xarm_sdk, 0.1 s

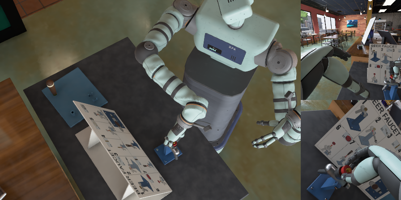R 575 14 167, -1 1 -100, 92 -40 -1, 17, tips 12 24 104, 20 53 105, 5 54 105. L 457 268 331, 29 -73 -62, -95 -16 -26, 81, tips 13 10 103, 18 -89 104, 3 -89 105. Base. Camera 1080 176 1522, -41 -22 -89, -50 86 2
right.set_servo_cartesian([575.1, 14.1, 167.0, -179.5, -0.1, 66.5])
right.set_gripper_position(177)
right.move_thumb(12.3, 24.2, 104.1)
right.move_index(19.9, 53.2, 105.1)
right.move_middle(5.3, 53.9, 104.6)
left.set_servo_cartesian([456.8, 268.1, 331.2, -157.3, -47.4, -97.8])
left.set_gripper_position(850)
left.move_thumb(12.7, 10.3, 103.3)
left.move_index(17.8, -89.0, 104.3)
left.move_middle(3.4, -89.5, 105.3)
base.move(0.0, 0.0, 0.0)

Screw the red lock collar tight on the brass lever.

right.set_servo_cartesian([574.7, 14.6, 168.4, -179.9, 0.2, 52.5])
right.set_gripper_position(167)
right.move_thumb(12.3, 24.2, 103.1)
right.move_index(19.9, 54.2, 105.1)
right.move_middle(5.2, 54.9, 104.6)
left.set_servo_cartesian([456.9, 268.1, 331.2, -157.3, -47.4, -97.8])
base.move(-0.1, -0.1, 0.0)
